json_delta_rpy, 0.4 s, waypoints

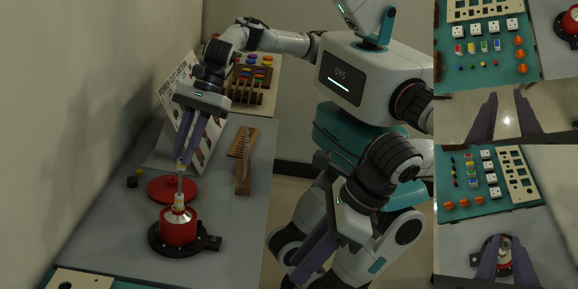R 642 121 240, 42 32 -85, 60 -80 0, 20. L 563 526 240, 35 -20 -92, -50 -87 0, 30. Base. Camera 969 1051 819, -36 -80 -48, -93 37 7

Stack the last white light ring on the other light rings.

{"right": {"position": {"x": 0.0, "y": 0.0, "z": -55.0}, "rotation": {"roll": 0.0, "pitch": 0.1, "yaw": -1.1}, "grip": 0.00}, "left": {"position": {"x": 0.0, "y": 0.3, "z": -0.3}, "rotation": {"roll": 0.1, "pitch": -0.2, "yaw": -0.1}}}
